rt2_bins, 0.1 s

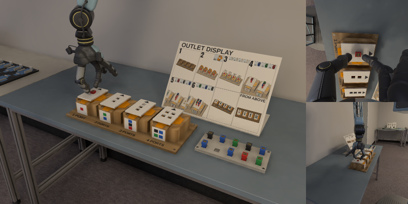R 481 99 115, 5 1 -100, 97 22 5, 29, tips 0 -27 176, 30 125 157, 0 25 178, -30 123 158. Camera -120 -791 577, 66 60 -46, 68 -74 1

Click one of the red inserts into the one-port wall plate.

0 124 127 125 128 128 128 206 128 128 128 128 128 128 128 128 128 128 128 128
